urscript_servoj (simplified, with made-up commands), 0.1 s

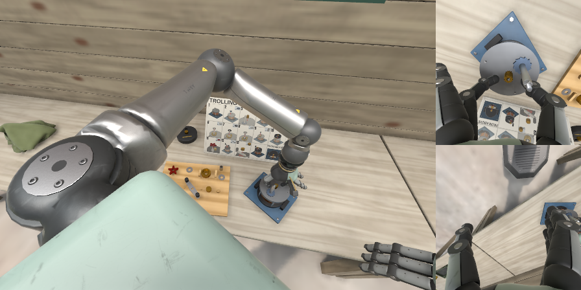R joints -25 140 33 144 -51 22 87, 351 -237 1181, 0 0 -100, 0 100 0, 126, tips 0 -75 145, 23 74 147, 0 74 147, -23 74 147. L joints 91 19 -114 97 -64 -4 121, 503 73 965, 4 -2 -100, -69 72 -4, 38, tips 0 32 145, 23 -101 131, 0 -24 147, -23 -102 129. Torso joints 886. Base. Head 41 51. Camera 113 49 1606, 47 41 -78, 66 -75 0
right: servoj([-0.4375, 2.4362, 0.5711, 2.5117, -0.8935, 0.3825, 1.5192])
right: rq_move(0)
right: set_thumb([0.000, -0.075, 0.145])
right: set_index([0.023, 0.074, 0.147])
right: set_middle([0.000, 0.074, 0.147])
right: set_ring([-0.023, 0.074, 0.147])
left: servoj([1.5866, 0.3385, -1.9976, 1.6935, -1.1217, -0.0751, 2.1052])
left: rq_move(178)
left: set_thumb([0.000, 0.032, 0.145])
left: set_index([0.023, -0.101, 0.131])
left: set_middle([0.000, -0.024, 0.147])
left: set_ring([-0.023, -0.102, 0.129])
set_torso([0.886])
set_base([0.000, 0.000, 0.0000])
set_head([0.7206, 0.8918])

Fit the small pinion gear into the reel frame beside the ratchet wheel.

right: servoj([-0.4381, 2.4379, 0.5727, 2.5119, -0.8929, 0.3829, 1.5214])
left: servoj([1.6217, 0.4022, -1.9706, 1.7705, -1.1637, -0.0680, 2.1686])
left: rq_move(138)
left: set_thumb([0.000, 0.041, 0.145])
left: set_index([0.023, -0.103, 0.129])
left: set_middle([0.000, -0.036, 0.147])
left: set_ring([-0.023, -0.103, 0.129])
set_base([0.000, 0.000, -0.0001])
